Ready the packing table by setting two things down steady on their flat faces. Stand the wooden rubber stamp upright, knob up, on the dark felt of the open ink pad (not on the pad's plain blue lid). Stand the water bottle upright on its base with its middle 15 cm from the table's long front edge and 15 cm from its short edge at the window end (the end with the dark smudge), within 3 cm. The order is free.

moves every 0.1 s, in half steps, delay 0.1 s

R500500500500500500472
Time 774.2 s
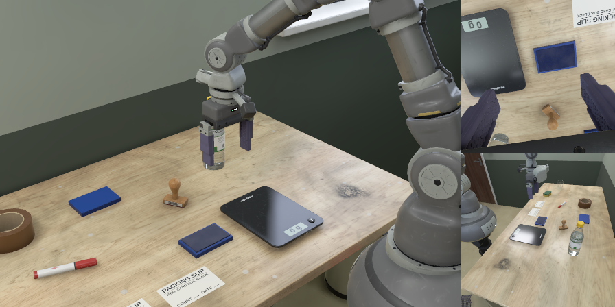C529 R494653516500600500423500436094e557547483

R492506510
R480514524
R462528546
R446540564
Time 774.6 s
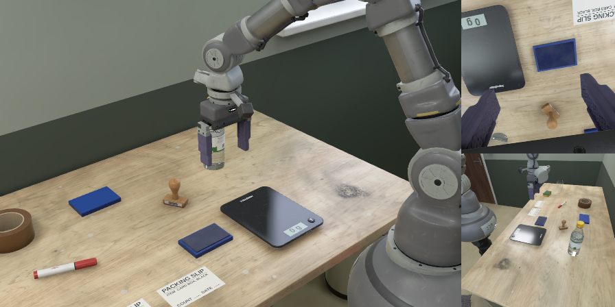C529 R492654518500600500423500436092e555548484

R434548576
R427552584
R427554586
R427556586
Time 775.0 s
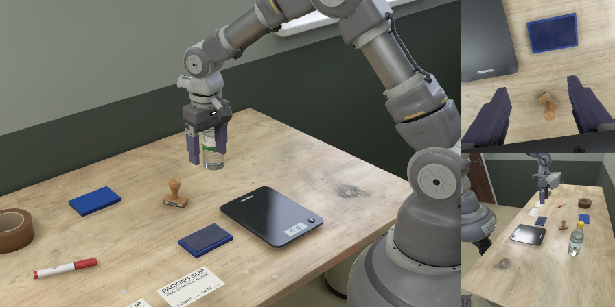C529 R481662530501600499423500436066e545557493

R427560584
R427562584
R432564580
R438566574
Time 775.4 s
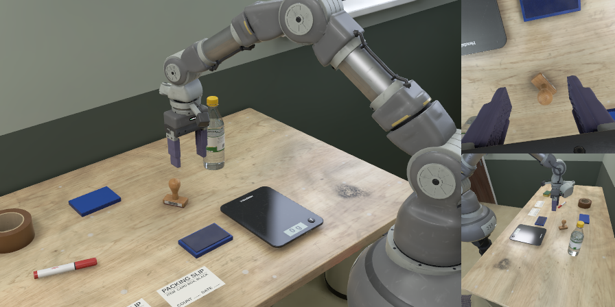C529 R469672544501600499423500436066e533572503

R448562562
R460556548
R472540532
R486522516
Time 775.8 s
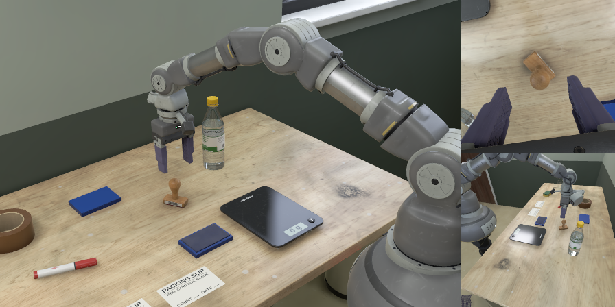C529 R461682554501600499423500436066e525589511

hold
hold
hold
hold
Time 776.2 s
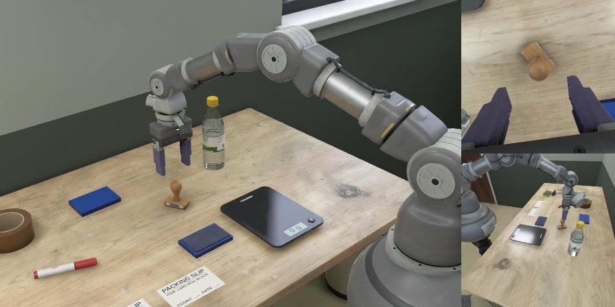C529 R459684556500600500423500436066e524593512

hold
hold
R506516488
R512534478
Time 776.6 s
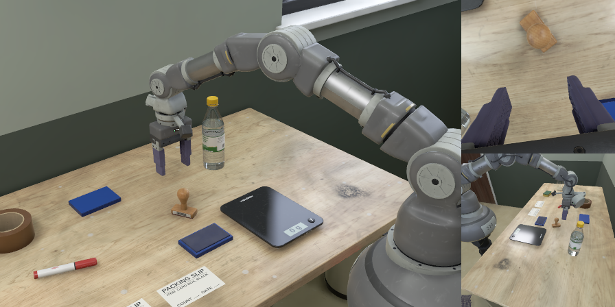C529 R459684556500600500423500436066e524593512

R520556464
R524566456
R526568454
R524564458
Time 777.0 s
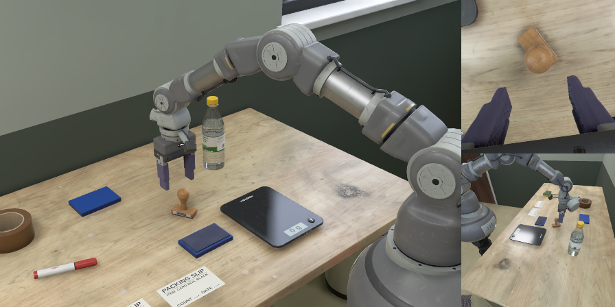C529 R462693550500600500423500436066e524592511

R520552466
R514540474
R510522482
hold
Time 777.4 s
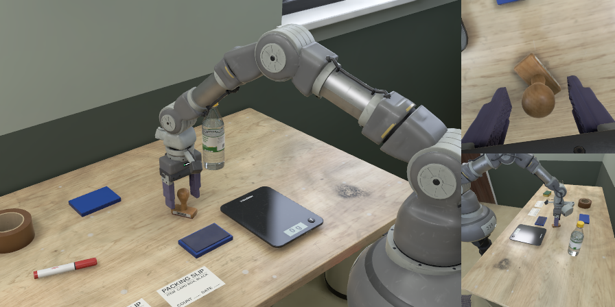C529 R466702544500600500423500436066e523592509

R502502498
hold
hold
R500498500500500500460
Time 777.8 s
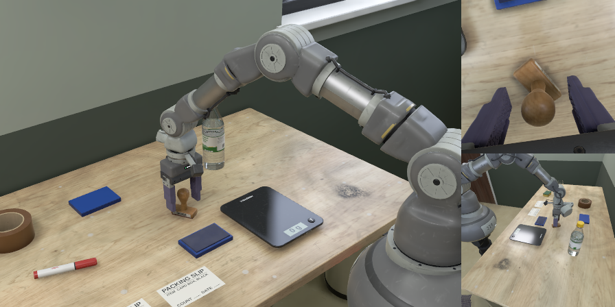C529 R466703544500600500423500436066e523592509

R500498500500500500460
R500498500500500500460
R500500500500500500460
R500500500500500500460
